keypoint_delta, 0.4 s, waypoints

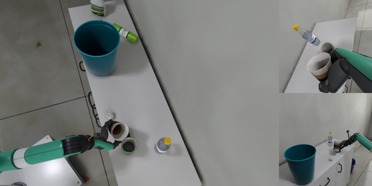R -31 1046 269, 34 47 81, 53 62 -58, 63, tips 21 15 153, 30 99 155, 6 98 154. Camera 1161, 8 91 41, 100 -9 0

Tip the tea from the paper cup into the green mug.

R514492489496483499467484530t500502500i500499500m500498500
